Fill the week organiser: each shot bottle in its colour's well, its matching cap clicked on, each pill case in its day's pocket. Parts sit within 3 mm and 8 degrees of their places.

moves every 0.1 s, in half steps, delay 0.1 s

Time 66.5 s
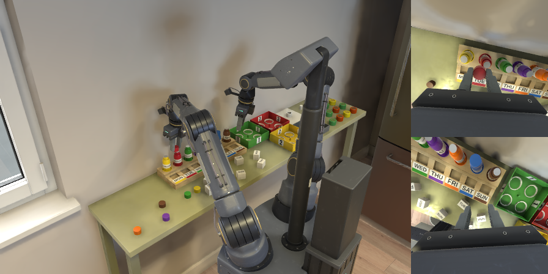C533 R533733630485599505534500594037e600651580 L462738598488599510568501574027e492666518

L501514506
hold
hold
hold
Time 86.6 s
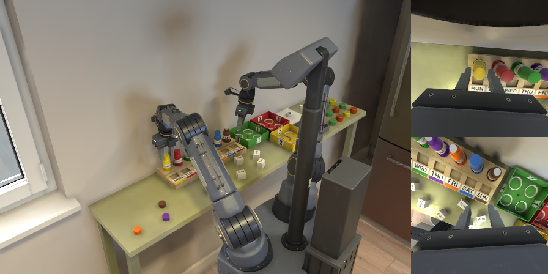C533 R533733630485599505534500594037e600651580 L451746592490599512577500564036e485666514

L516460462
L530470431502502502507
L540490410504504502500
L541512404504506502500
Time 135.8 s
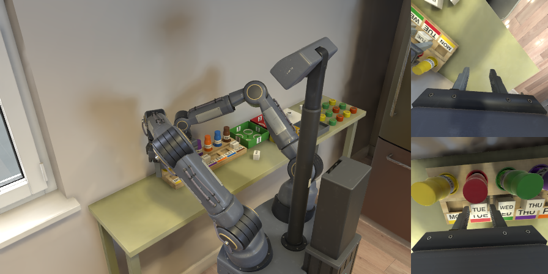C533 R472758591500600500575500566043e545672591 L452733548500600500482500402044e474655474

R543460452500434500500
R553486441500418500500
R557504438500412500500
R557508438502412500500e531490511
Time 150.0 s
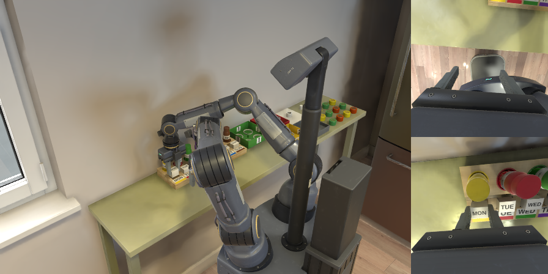C533 R460758581500600500576500564034e535677585 L493723523490599512577500564089e502647440

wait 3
R504500500 L504500500
hold
R504498502
hold
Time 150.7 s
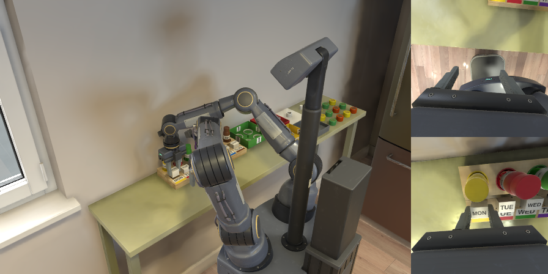C533 R460759581500600500576500565034e535677585 L493723523490599512577500564089e502647440

R502498500
R502500498
R504504498
R504510498
R502516500e497512510
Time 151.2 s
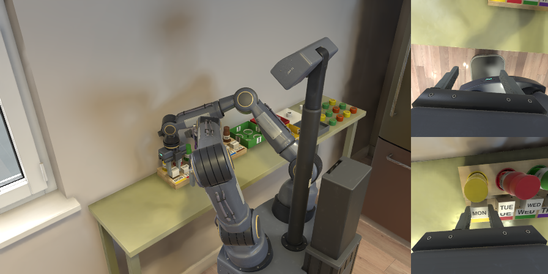C533 R460759582500600500576500565034e535677585 L493723523490599512577500564089e502647440

R502518500
R502514500
R502506498500500500510
R502502498500500500509
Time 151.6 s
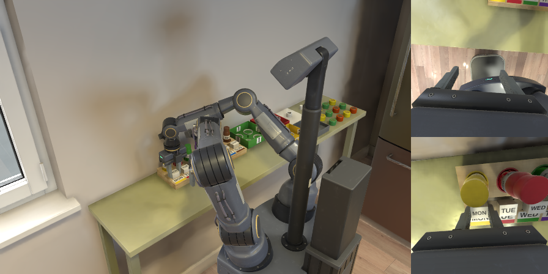C533 R460762582500600500576500564034e534678586 L493723523490599512577500564089e502647440

hold
hold
hold
hold
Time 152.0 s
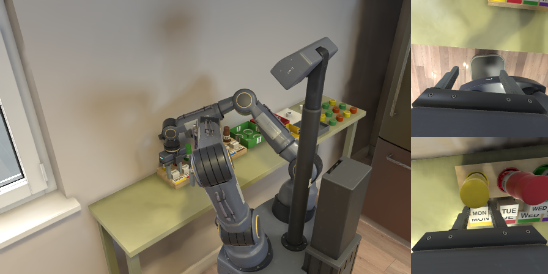C533 R460763582500600500576500564043e534679586 L493723523490599512577500564089e502647440

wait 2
R502480500
R504460498
R510428497
R523408494
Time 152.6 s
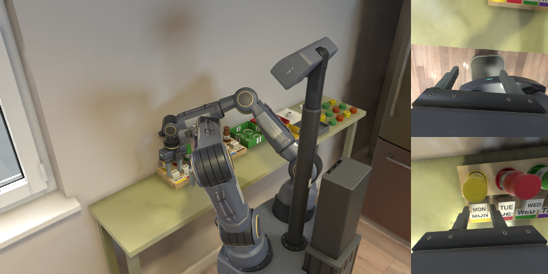C533 R461756581500600500576500565043e536675585 L493723523490599512577500564089e502647440

R545402489
R568416483500500500540
R587426479500500500540
R595436478500500500540
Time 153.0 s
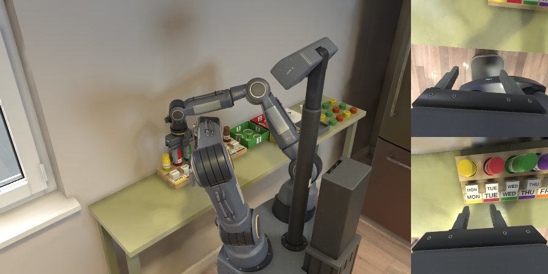C533 R471739579500600500576500564043e545666584 L493723523490599512577500564089e502647440

R597442478498500498540e589452496
R599444477498500498540e593456492
R593448476500500498528
R583456479
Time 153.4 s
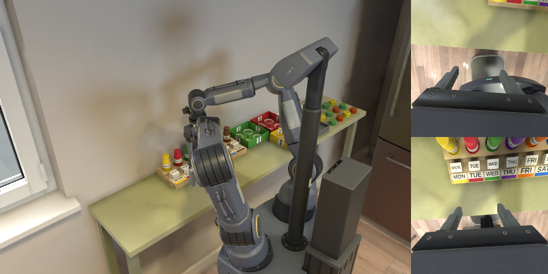C533 R493726574500600500576500565090e569653581 L493723523490599512577500564089e502647440

R562474485
R539490492
R519498496
hold
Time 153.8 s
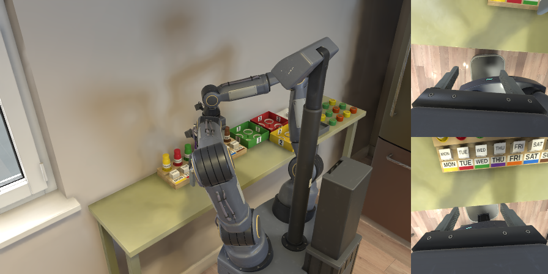C533 R501723572500600501576499565090e577650579 L493723523490599512577500564089e502647440

hold
hold
hold
hold
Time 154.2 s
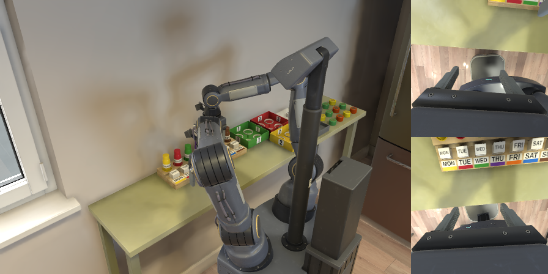C533 R502723572501600500576499565090e578650579 L493723524490599512577500564089e502647440

hold
hold
hold
hold
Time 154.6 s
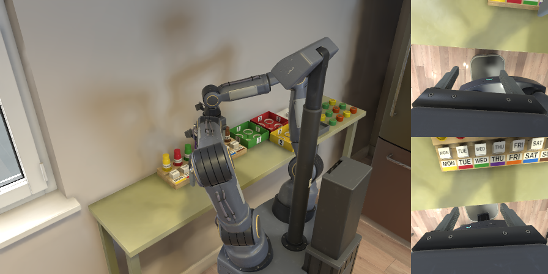C533 R502723572501600500576499565090e578650579 L493723523490599512577500564089e502647440

done
